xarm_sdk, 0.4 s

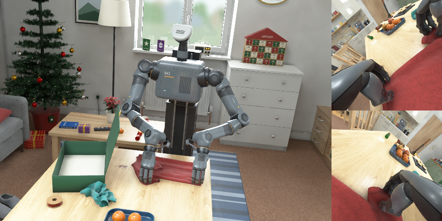R 668 0 17, 0 0 -100, 100 8 0, 27, tips 17 26 123, 26 69 124, 6 70 124, -14 67 121. L 586 224 17, 1 -1 -100, -100 -7 -1, 25, tips 17 -26 123, 25 -68 124, 6 -69 124, -14 -65 121. Base. Camera 2102 381 917, -92 -21 -34, -25 97 7
right.set_servo_cartesian([668.1, -0.3, 17.2, 179.8, -0.2, 94.5])
right.set_gripper_position(236)
right.move_thumb(17.1, 26.2, 123.1)
right.move_index(25.5, 68.7, 124.3)
right.move_middle(5.6, 69.9, 124.2)
right.move_ring(-14.4, 67.4, 121.0)
left.set_servo_cartesian([586.5, 223.7, 17.0, -179.6, -0.7, -85.7])
left.set_gripper_position(226)
left.move_thumb(16.8, -26.1, 122.9)
left.move_index(25.4, -67.5, 124.3)
left.move_middle(5.6, -68.6, 124.3)
left.move_ring(-14.2, -65.5, 121.0)
base.move(0.0, 0.0, 0.0)

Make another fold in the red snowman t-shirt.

right.set_servo_cartesian([663.7, -1.1, 12.4, 180.3, -0.1, 94.5])
right.set_gripper_position(0)
right.move_thumb(19.0, 49.5, 116.3)
right.move_index(24.4, 53.9, 120.9)
right.move_middle(5.6, 61.4, 122.3)
right.move_ring(-14.2, 61.3, 120.9)
left.set_servo_cartesian([581.7, 224.5, 12.4, -179.9, -0.6, -85.7])
left.set_gripper_position(0)
left.move_thumb(19.3, -51.2, 114.7)
left.move_index(23.8, -51.7, 120.0)
left.move_middle(5.6, -58.9, 121.8)
left.move_ring(-14.1, -60.9, 120.8)
